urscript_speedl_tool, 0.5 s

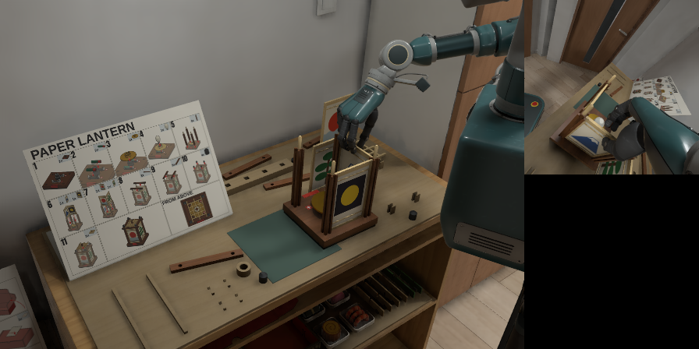R 225 670 1064, -5 100 -3, -79 -5 -61, 17, tips 15 31 124, 24 63 125, 6 63 125, -10 41 64, -21 39 57. Base. Camera 881, 0 58 82, 100 0 0

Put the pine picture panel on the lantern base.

speedl(in_tool([0.048, -0.036, -0.198, 0.00, 0.00, 0.02]), a=5)
rq_move(209)
set_thumb([0.000, 0.000, 0.000])
set_index([0.000, 0.002, 0.000])
set_middle([0.000, 0.000, 0.000])
set_ring([0.000, 0.000, 0.000])
set_little([0.000, 0.001, 0.003])
set_base([0.000, 0.000, 0.000])
